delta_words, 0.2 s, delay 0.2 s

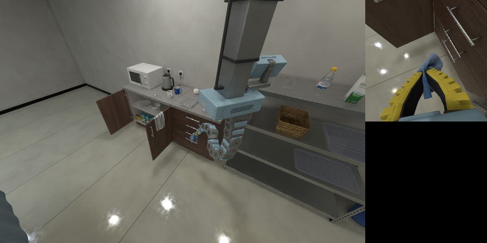R 155 1091 1141, -42 83 37, 67 0 75, 1. Base. Camera 1816, 0 62 78, 100 0 0

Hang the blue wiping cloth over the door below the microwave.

R left 79 up 59 away 37 tipaway 1 ccw 6 tipleft 2 B500500500
